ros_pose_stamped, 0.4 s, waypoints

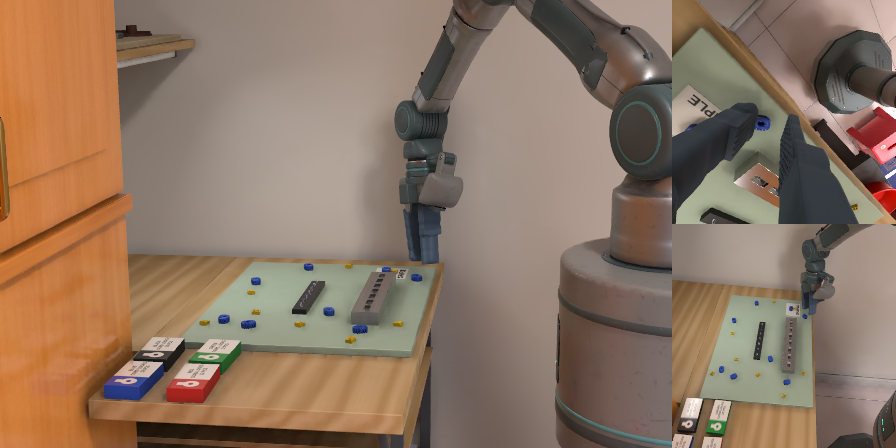R 510 -324 57, -13 16 -98, -76 62 20, 27. Base. Camera -234 1508 536, 44 -87 -21, -89 -45 -1
pose: {position: {x: 0.5097, y: -0.3241, z: 0.0570}, orientation: {x: 0.427, y: -0.898, z: -0.099, w: 0.025}}
gripper: {position: 0.0274}
base: {forward: 0.0000, left: 0.0000, turn_left: 0.000}

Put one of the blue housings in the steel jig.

pose: {position: {x: 0.5101, y: -0.3292, z: 0.0531}, orientation: {x: 0.430, y: -0.898, z: -0.094, w: 0.027}}
